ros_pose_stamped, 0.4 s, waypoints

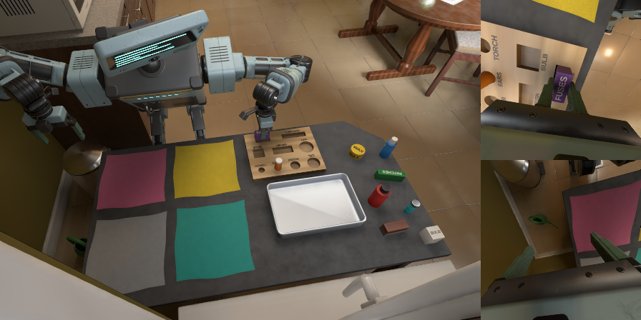R 369 -320 212, 0 0 -100, 0 100 0, 110. L 335 383 64, 0 -1 -100, -100 0 0, 26. Base. Camera 1065 190 925, -58 8 -81, 16 99 -1
right_pose: {position: {x: 0.3694, y: -0.3199, z: 0.2125}, orientation: {x: 0.000, y: 1.000, z: 0.000, w: 0.000}}
right_gripper: {position: 0.1100}
left_pose: {position: {x: 0.3350, y: 0.3830, z: 0.0638}, orientation: {x: 0.708, y: -0.706, z: 0.005, w: 0.005}}
left_gripper: {position: 0.0255}
base: {forward: 0.0000, left: 0.0000, turn_left: 0.000}

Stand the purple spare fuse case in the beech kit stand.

left_pose: {position: {x: 0.3362, y: 0.3856, z: 0.0615}, orientation: {x: 0.708, y: -0.706, z: 0.003, w: 0.001}}
left_gripper: {position: 0.0233}
